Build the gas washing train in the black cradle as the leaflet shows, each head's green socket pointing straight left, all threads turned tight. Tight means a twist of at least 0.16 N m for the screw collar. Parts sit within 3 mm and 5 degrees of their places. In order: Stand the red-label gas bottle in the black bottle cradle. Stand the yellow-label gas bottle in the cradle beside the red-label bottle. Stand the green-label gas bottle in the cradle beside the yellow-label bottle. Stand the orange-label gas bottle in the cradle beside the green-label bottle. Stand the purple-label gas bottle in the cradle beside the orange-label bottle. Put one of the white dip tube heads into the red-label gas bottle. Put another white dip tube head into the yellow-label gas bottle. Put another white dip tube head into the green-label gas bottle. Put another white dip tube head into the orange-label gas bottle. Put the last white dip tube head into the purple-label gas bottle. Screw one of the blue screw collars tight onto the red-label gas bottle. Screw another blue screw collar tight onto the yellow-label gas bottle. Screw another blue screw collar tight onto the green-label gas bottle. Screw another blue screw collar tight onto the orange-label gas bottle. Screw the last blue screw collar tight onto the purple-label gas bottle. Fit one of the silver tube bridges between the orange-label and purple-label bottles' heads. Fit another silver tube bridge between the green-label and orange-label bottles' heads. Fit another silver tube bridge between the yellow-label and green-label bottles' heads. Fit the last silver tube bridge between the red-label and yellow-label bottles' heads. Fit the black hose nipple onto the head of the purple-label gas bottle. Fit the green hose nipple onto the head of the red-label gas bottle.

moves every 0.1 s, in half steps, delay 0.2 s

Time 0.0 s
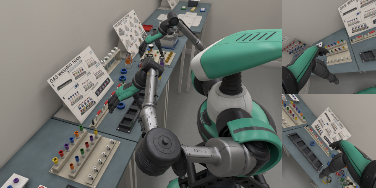C539 R509653524500600501400500503096t515488623i521606624m504606625r487607622l472604602e594662528 L478656422500600501600500497096t515512623i521394624m504394625r487393622l472396602e503619335

hold
B499498500
B498494500
B495488500
B492481501
B490475501
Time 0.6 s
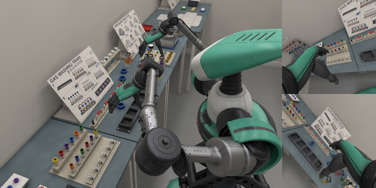C539 R510653525500600501400500503096t515488623i521606624m504606625r487607622l472604602e595662530 L478656423500600501600500497096t515512623i521394624m504394625r487393622l472396602e504619337

B488469501
B486464501
B484460502
B483457502
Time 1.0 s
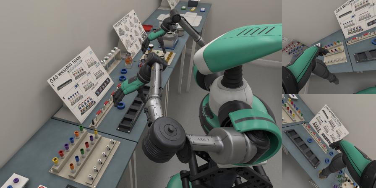C539 R515653537500600501400500502096t515488623i521606624m504606625r487607622l472604602e600662542 L483656435500600501600500497096t515512623i521394624m504394625r487393622l472396602e509619349

B482455502
B481453501
B480452501
B480452501
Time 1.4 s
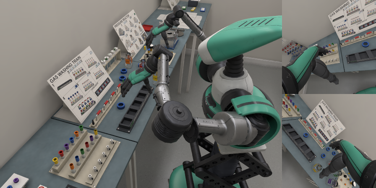C539 R522653554500600501400500502096t515488623i521606624m504606625r487607622l472604602e607662559 L491656452500600501600500498096t515512623i521394624m504394625r487393622l472396602e517619366

B481453502
B483455502
B484458502
B485462501
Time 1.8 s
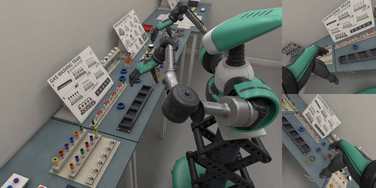C539 R530653573500600501400500501096t515488623i521606624m504606625r487607622l472604602e614662578 L499656471500600500600500498096t515512623i521394624m504394625r487393622l472396602e525619384

B486466501
B488471501
B490477501
B493483501
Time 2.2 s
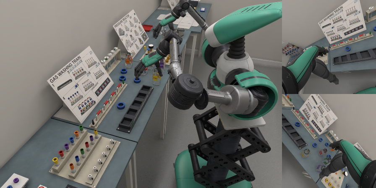C539 R535653587500600501400500501096t515488623i521606624m504606625r487607622l472604602e620662592 L505656484500600500600500498096t515512623i521394624m504394625r487393622l472396602e531619398

B496489500
hold
hold
R499498496 L499500496
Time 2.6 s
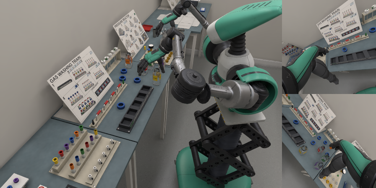C539 R537654592500600501400500501096t515488623i521606624m504606625r487607622l472604602e622662597 L507656489500600500600500498096t515512623i521394624m504394625r487393622l472396602e534619403

hold
hold
hold
hold
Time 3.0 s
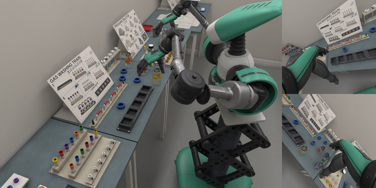C539 R537653591500600501400500501096t515488623i521606624m504606625r487607622l472604602e622662597 L507656489500600501600500498096t515512623i521394624m504394625r487393622l472396602e533619403

hold
hold
hold
Ri501500500r500489501l500498501
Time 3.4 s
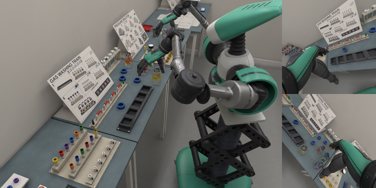C539 R537653591500600501400500501096t515488623i521606624m504606625r487607622l472604602e622662597 L507656489500600501600500498096t515512623i521394624m504394625r487393622l472396602e533619403

Ri502500500m501500500r500458494l502476507
Rm502500500r502436467l506446496
Ri502500500m502500500r503448447l507438468
Rr502475456l504462454
Rl502488462
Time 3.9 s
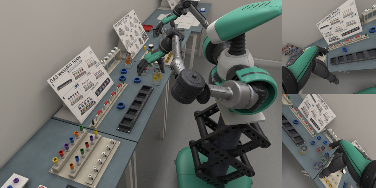C539 R537653592500600501400500501096t515488623i523605624m505606625r488551604l476564606e622662597 L507656489500600501600500498096t515512623i521394624m504394625r487393622l472396602e533619403

Rl500500484
Rr500501495l501500495
hold
R498500499
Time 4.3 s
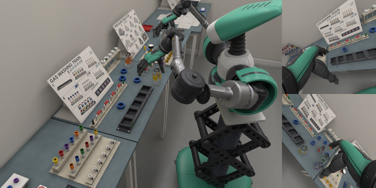C539 R537653592500600501400500501096t515488623i524605624m506606625r490539570l478539561e622662597 L507656489500600501600500498096t515512623i521394624m504394625r487393622l472396602e533619403

R493502498498500500500l500500499
R487506497496500501500e490506500
R482508494494500501500e486510501
R475510492492500502500e484510502
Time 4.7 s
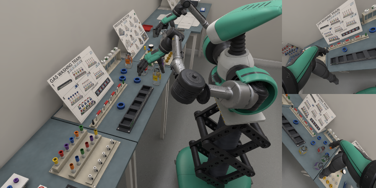C539 R536654591500600500400500501096t515488623i524605624m506606625r490540566l479539560e621662597 L507656489500600501600500498096t515512623i521394624m504394625r487393622l472396602e533619403

R471512491492500502500e482508502
R466512488492500502500e474510502
R461516485490500500500e472510503
R458516481490500500500e467510502
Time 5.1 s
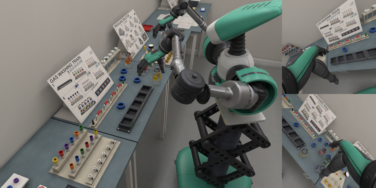C539 R531656589499600495400499501096t515488623i524605624m506606625r490540566l479539560e617664598 L507656489500600501600500498096t515512623i521394624m504394625r487393622l472396602e533619403

R454518480490500500500e467508502
R449518478490500502500e461508501
R447520476490500500500e459506502
R446518472492500500500e459504502
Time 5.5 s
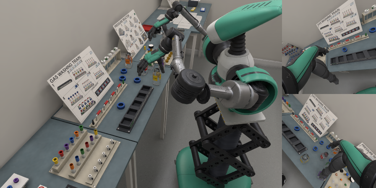C539 R522659586499599488400499501096t515488623i524605624m506606625r490540566l479539560e610666598 L507656489500600501600500498096t515512623i521394624m504394625r487393622l472396602e533619403

R444518473492500500500e459500502
R443518471494500499500e459498502
R443518471496502499500e457496500
R445518470496504499500e459494500
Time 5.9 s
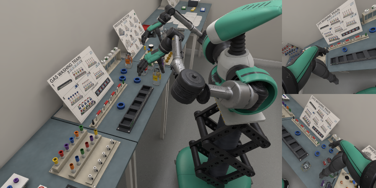C539 R511663580500598482400500501096t515488623i524605624m506606625r490540566l479539560e602665599 L507656489500600501600500498096t515512623i521394624m504394625r487393622l472396602e533619403

R446518472498504499500e461490499
R447520478500506498500e463488499
R450520481502506500500e465486498
R453522485504508499500e469482499
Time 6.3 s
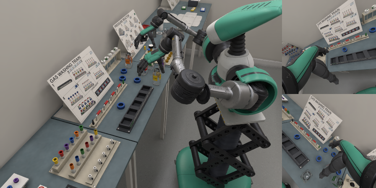C539 R500667574501598480400502503096t515488623i524605624m506606625r490540566l479539560e594663599 L507656489500600501600500498096t515512623i521394624m504394625r487393622l472396602e533619403

R454520491506508499500e471480501
R458520498506510499500e473476500
R462522505506512499500e480476501
R466520513506512499500e484472502
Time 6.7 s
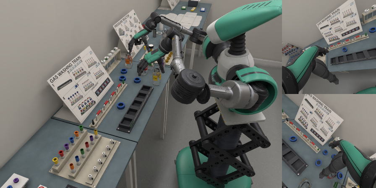C539 R491671572502598483400503508096t515488623i524605624m506606625r490540566l479539560e587659599 L507656489500600501600500498096t515512623i521394624m504394625r487393622l472396602e533619403

R471520517508512500500e488470503
R475520523508514500500e490472502
R479518530510514500500e494476501
R481518533508514500500e494476501
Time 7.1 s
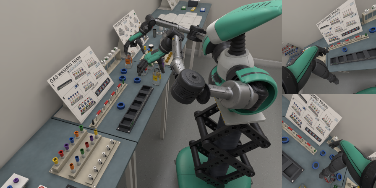C539 R484676575502599487401504517096t515488623i524605624m506606625r490540566l479539560e585654599 L507656489500600501600500498096t515512623i521394624m504394625r487393622l472396602e533619403

R486516536508514500500e499478502
R489516538508514500500e500482502
R493514537508514500500e500482502
R495512536506512501500e502486501
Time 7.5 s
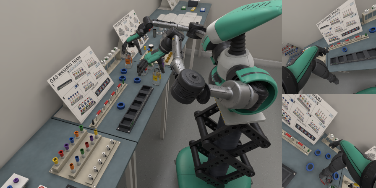C539 R480680582501600492404503527096t515488623i524605624m506606625r490540566l479539560e584649599 L507656489500600501600500498096t515512623i521394624m504394625r487393622l472396602e533619403

R496512536506512501500e507488502
R498510533506510501500e502488501
R499508531506510501500e502490501
R500506525504508501500e502492501
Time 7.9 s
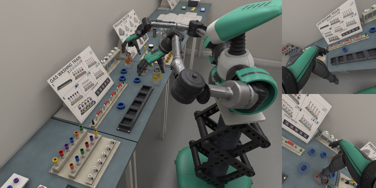C539 R479682590501600497406502535096t515488623i524605624m506606625r490540566l479539560e584647600 L507656489500600501600500498096t515512623i521394624m504394625r487393622l472396602e533619403

R501504520502506501500e502492501
R500504516502504501500
R501502512
R501502506502502500500
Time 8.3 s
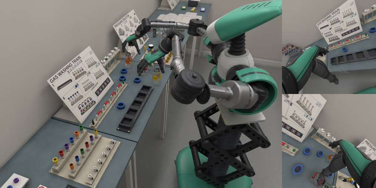C539 R479684595500600499408501540096t515488623i524605624m506606625r490540566l479539560e585645600 L507656489500600501600500498096t515512623i521394624m504394625r487393622l472396602e533619403

hold
hold
hold
R519506502500506500500t500504501i500493501m500496500 L503500470500502500500
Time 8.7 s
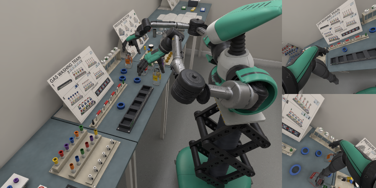C539 R479684596500600500409500541096t515488623i524605624m506606625r490540566l479539560e585645600 L507656489500600501600500498096t515512623i521394624m504394625r487393622l472396602e533619403

R538512505500514500500t500510501i500487501m500490500 L506500439500504500500
R561520506500524500500t500511501i500486501m500488500 L510498405500508500500
R575524504500528500500t500513500i500489500m500488500 L513498388500510500500
R580532507500530500500t500510500i500496500m500489500 L513498379500510498500e559522378
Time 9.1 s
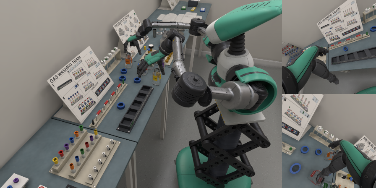C539 R484686597500600500411500546088t515495624i524595626m506600625r490540566l479539560e591644601 L507656481499600501600501497096t515512623i521394624m504394625r487393622l472396602e536622392

R570536509500528500500t500506500i500497500m500495500 L512500380500510498500e572524381
R543538506500518500500i500500499m501500500 L510498380500510498500
R517534502t500506500i500497500m500499500r500500499l500500499 L510500380500510498500
R502522500t500501500i500499500m500498500r500501500l501500500 L509500378500510500500
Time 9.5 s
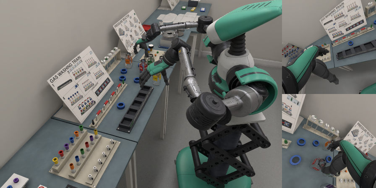C539 R498693598500600500422500563067t515506624i524588626m506588625r490540566l479539560e602641602 L510656457500600501599501489096t515512623i521394624m504394625r487393622l472396602e550627368

R500508500500500498500t500504500i500498500m500497500r500500499 L509500378500508500500
Rt500498500i500501500m500499500r500500501 L511498378500508498500
L512498380500510498500
Ri500501500 L512500380500510500500
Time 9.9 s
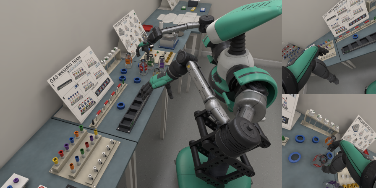C539 R499697598500600500423500564063t515509624i524586625m506587625r490540566l479539559e602641602 L512656433499600501599501483096t515512623i521394624m504394625r487393622l472396602e572635351

L510500380500510500500
Rr500500499 L509498378498510500500
L509500378498510499500e593520492
L509500378500508500500e580522499
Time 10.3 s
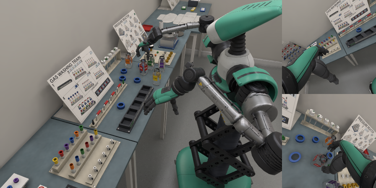C539 R499696598500600500423500564065t515507624i524587625m506587625r490540567l479539560e602641602 L514656409500600501597501476096t515512623i521394624m504394625r487393622l472396602e596639345

L510500380500508500500
L510498380500510500500
L511500384498510499500
L507500403498508500500
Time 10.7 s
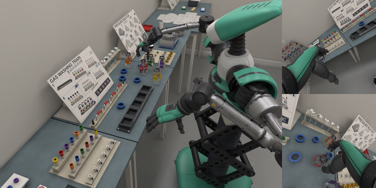C539 R499696598500600500423500564065t515507624i524587625m506587625r490540566l479539560e602641602 L516656384500600501595501470096t515512623i521394624m504394625r487393622l472396602e611643346

L506500431498506500500
L502500465
L501498487
hold
